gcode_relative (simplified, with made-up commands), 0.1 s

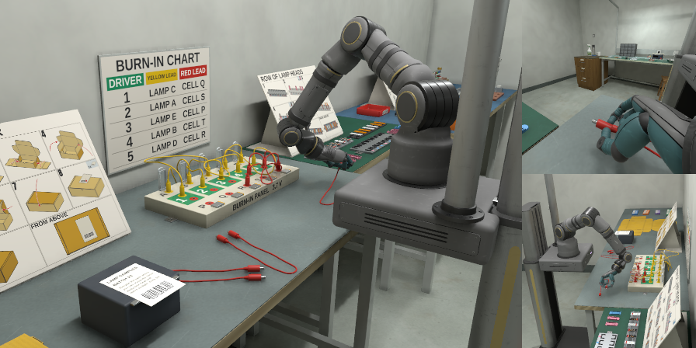R 350 -249 46, 7 -69 -72, -99 -14 4, 1, tips 15 31 90, 15 51 91, 5 38 53. Base. Camera -213 1069 499, 51 -80 -32, -84 -54 2

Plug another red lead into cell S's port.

G91 G1 X-0.2 Y0.3 Z5.9 A0.0 B0.0 C0.0 S0.0
